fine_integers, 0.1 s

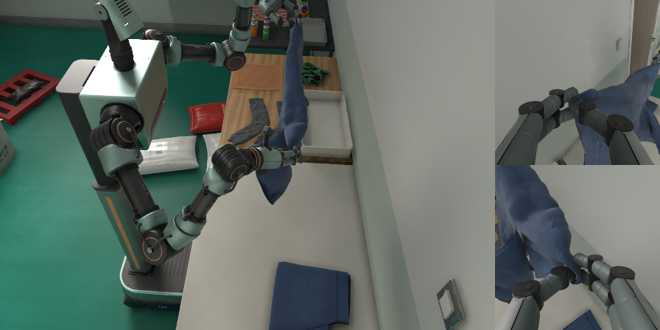R 574 -227 571, 68 60 -42, 73 -59 34, 0, tips 0 -8 146, 12 3 147, -12 4 148. L 574 190 735, 72 -62 -30, -69 -67 -29, 0, tips 0 -2 144, 12 -7 149, -12 -8 142. Base. Camera 488 -969 1336, -4 67 -74, 100 7 1
57449,-22703,57074,-21342,-13123,-15819,0,0,-806,14594,1152,293,14669,-1151,406,14804,57430,18973,73510,20636,-11464,16944,0,0,-226,14368,1152,-729,14884,-1151,-774,14176,0,0,0

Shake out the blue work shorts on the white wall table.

57431,-22719,57096,-21338,-13121,-15826,14,0,2308,12580,1152,-2087,13220,-1151,-2387,13117,57387,18995,73564,20619,-11456,16968,0,0,-2738,12516,1151,2445,13104,-1151,-128,13860,-2,10,5
